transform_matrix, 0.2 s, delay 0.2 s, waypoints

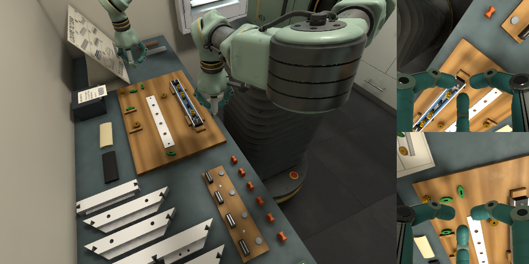R 525 -287 895, 0 0 -100, -71 70 0, 24, tips 0 -20 133, 17 10 133, -17 10 133. L 361 120 909, -1 0 -100, 40 92 0, 22, tips 0 19 133, 17 -10 133, -17 -10 132. Base. Camera 558 547 1368, -20 -61 -77, -91 40 -8
right matrix: -0.699 -0.715 -0.003 0.525 -0.715 0.699 0.003 -0.287 0.000 0.005 -1.000 0.895; gripper: 0.024; thumb: 0.000 -0.020 0.133; index: 0.017 0.010 0.133; middle: -0.017 0.010 0.133
left matrix: -0.916 0.401 -0.007 0.361 0.401 0.916 0.000 0.120 0.006 -0.003 -1.000 0.909; gripper: 0.022; thumb: 0.000 0.019 0.133; index: 0.017 -0.010 0.133; middle: -0.017 -0.010 0.132
base: 0.000 0.000 0.000

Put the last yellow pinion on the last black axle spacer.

right matrix: -0.807 -0.590 0.004 0.613 -0.590 0.807 0.001 -0.286 -0.004 -0.001 -1.000 0.852; middle: -0.017 0.009 0.133
left matrix: -0.919 0.393 -0.001 0.349 0.393 0.919 0.005 0.162 0.003 0.005 -1.000 0.905; gripper: 0.023; middle: -0.016 -0.010 0.132
